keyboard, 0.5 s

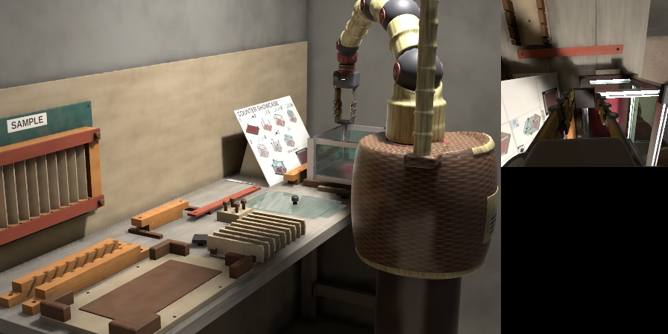R 361 502 2732, -1 100 -1, 86 0 -51, 43. Base. Camera 1556, 0 25 97, 100 1 0

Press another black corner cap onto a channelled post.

> f6 x9
